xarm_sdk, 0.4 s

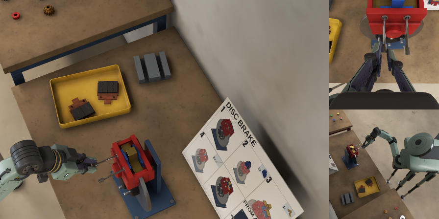R 626 -200 275, 52 30 -80, 50 -87 0, 11. Base. Camera 857 -844 1722, -2 51 -86, 100 6 2
arm.set_servo_cartesian([626.5, -200.0, 275.2, -179.9, -37.3, 30.0])
arm.set_gripper_position(78)
base.move(0.0, 0.0, 0.0)

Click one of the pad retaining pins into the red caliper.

arm.set_servo_cartesian([652.9, -184.3, 274.8, -180.0, -37.3, 30.0])
arm.set_gripper_position(1)
